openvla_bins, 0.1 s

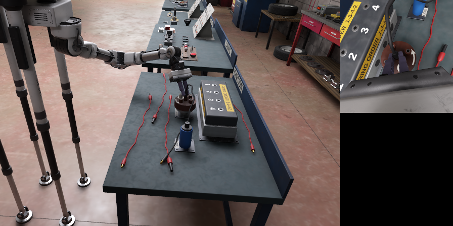R 80 -102 1308, 28 96 -10, -88 21 -42, 13. Base. Camera 1502, 6 -85 -53

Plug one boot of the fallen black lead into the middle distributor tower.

128 128 128 128 127 128 54 128 128 128
